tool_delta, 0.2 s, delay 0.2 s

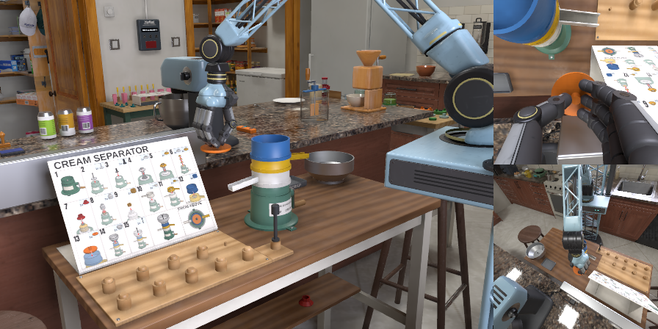R -106 333 1441, -6 100 -2, -82 -6 -57, 14, tips 0 -19 176, 30 14 178, 0 18 179, -30 14 178. Base. Camera 573, -1 28 96, 100 3 0

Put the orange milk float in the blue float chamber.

R565462438501499530486t500502499i500500500m500496498r500500500 B500500500
